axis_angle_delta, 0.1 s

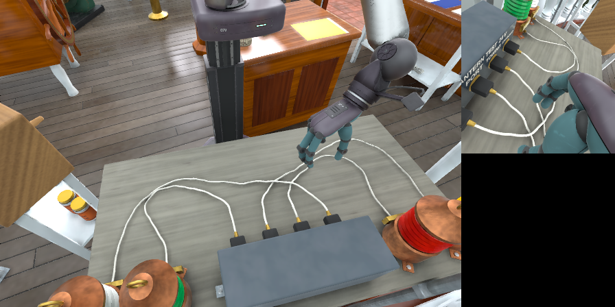R 598 122 1027, 25 -1 -97, 0 -100 1, 59, tips 15 10 125, 23 84 125, 7 84 126, -10 40 66, -21 39 59. Base. Camera 884 -147 1477, -61 10 -78, 20 98 -4

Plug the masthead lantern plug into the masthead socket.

position: -0.5 -0.1 0.3; rotation: -0.57 0.76 -0.31 0.3; gripper: 6.0; thumb: 0.0 0.0 0.0; index: 0.0 0.0 0.0; middle: 0.0 0.0 0.0; ring: 0.0 0.0 0.0; little: 0.1 0.0 -0.1
base: 0.0 0.0 0.0
